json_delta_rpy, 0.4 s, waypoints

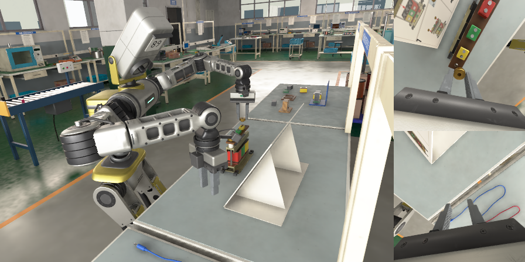R 383 -371 191, 0 0 -100, 68 -73 0, 38. L 479 212 195, -1 0 -100, -99 10 1, 27. Base. Camera 468 -997 612, -16 91 -37, 99 15 -6

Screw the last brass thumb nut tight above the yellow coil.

{"right": {"position": {"x": -0.4, "y": -0.1, "z": -0.2}}, "left": {"position": {"x": 8.6, "y": -7.5, "z": -9.4}, "rotation": {"roll": -0.1, "pitch": -0.3, "yaw": 0.9}, "grip": 0.15}}
